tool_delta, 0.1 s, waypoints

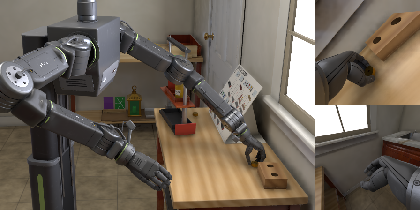R 23 584 1071, 54 71 45, 64 0 -77, 24, tips 13 21 104, 18 58 106, 3 58 105, -11 58 103, -23 60 91. L 396 781 1550, 1 100 0, -100 1 8, 22, tips 13 -23 104, 17 -59 105, 3 -57 105, -10 -52 102, -23 -54 91. Base. Camera 796, 0 33 94, 100 -1 0

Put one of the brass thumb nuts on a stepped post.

R501500500501500500500t500500500i500501499m500500500r500500500l500499500 L500499480500500500485t501490497i500511498m501505499r500500500l500499501 B500500500
